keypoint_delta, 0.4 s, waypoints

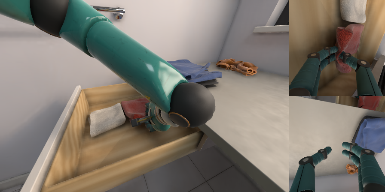R 271 -36 181, 7 97 22, -49 -16 85, 27, tips 0 -23 145, 12 21 147, -12 21 147. L 17 270 272, -24 75 62, -26 -66 70, 0, tips 0 11 144, 12 -5 146, -12 -6 145. Base. Head 14 32. Camera 978, 0 52 85, 100 0 0

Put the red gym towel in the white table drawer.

R500500500502501496498499504t500500501i500500500m500500500 L501504497t500483489i500511493m500511493 B500500500 E500500
